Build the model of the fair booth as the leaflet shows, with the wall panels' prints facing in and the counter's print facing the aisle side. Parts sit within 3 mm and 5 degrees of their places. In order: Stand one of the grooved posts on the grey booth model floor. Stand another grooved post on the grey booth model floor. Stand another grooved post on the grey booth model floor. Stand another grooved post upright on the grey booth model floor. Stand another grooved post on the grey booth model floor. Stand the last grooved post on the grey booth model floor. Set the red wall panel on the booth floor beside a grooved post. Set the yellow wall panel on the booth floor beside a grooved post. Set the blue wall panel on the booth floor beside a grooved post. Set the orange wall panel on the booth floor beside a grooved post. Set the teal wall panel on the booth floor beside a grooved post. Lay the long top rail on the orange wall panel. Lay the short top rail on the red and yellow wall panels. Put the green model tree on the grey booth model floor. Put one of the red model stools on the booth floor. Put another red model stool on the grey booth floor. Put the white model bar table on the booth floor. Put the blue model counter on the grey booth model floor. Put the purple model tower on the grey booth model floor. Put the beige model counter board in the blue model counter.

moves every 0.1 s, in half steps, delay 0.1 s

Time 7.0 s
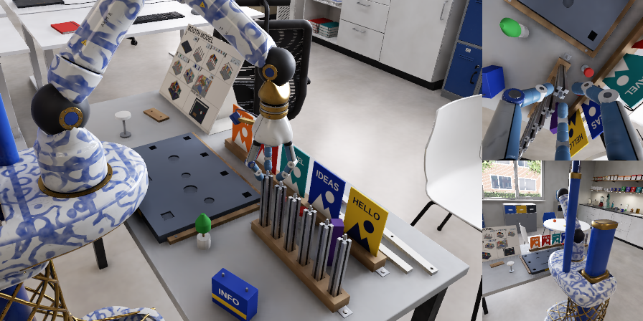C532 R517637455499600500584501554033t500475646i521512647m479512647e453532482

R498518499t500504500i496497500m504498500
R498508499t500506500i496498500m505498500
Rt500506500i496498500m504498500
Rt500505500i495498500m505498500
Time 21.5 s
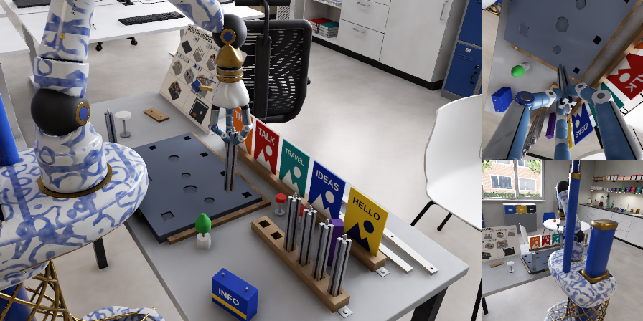C532 R493627479501600496585501553010t500491643i514506645m486506645e425521482

R430500579t500510495i469492480e450490495
R428500581
R429500579499500502500
R429500579497498501500
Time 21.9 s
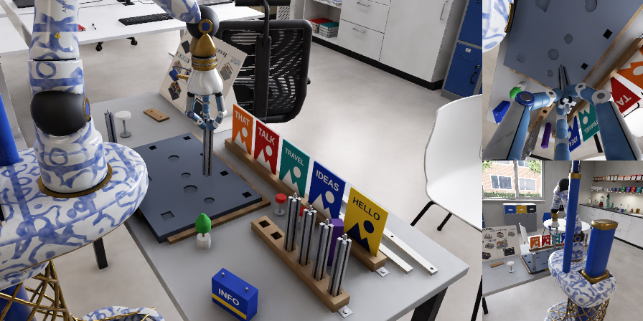C532 R477627497501600495585502553010t500491644i514506645m486506645e414518480

R430500579t500509495m531492480
R430500581500500500500e463504515
R430500579t500508495i468493479
R429500579500500500500
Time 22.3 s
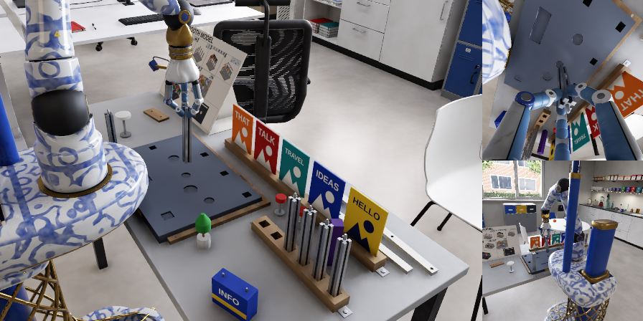C532 R462627515502600493584502554010t500491644i514506645m486506645e406518481

R430502579499500502500t500507496m531493479
R430500581499500502500
R430500579m532493479e459522535
R431500578500500500500t500506496
